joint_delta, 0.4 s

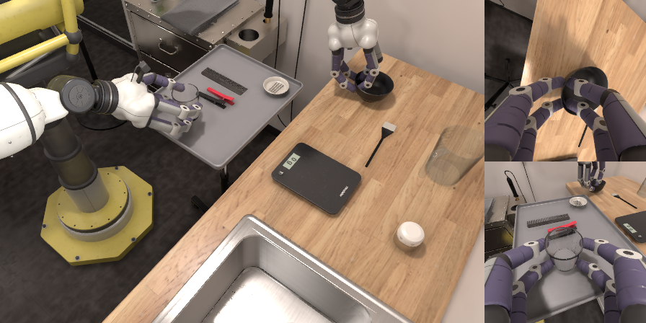R joints 103 15 -101 112 -104 25 -62, 543 288 115, 10 81 -57, 99 -12 0, 72, tips 30 -51 234, 29 47 234, -29 40 234, -29 -43 235. L joints -40 126 19 79 -69 56 35, 794 829 58, 28 16 -95, 84 44 32, 0, tips 29 11 233, 29 -13 234, -29 -13 233, -29 12 233. Torso joints 585. Camera 1276 -150 939, -44 41 -80, 67 74 1

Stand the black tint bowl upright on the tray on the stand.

R564528514513657555406537t500484501i500518501m500525500r500478500 L566471527570512536341500t500484492i500525488m500525488r500476488
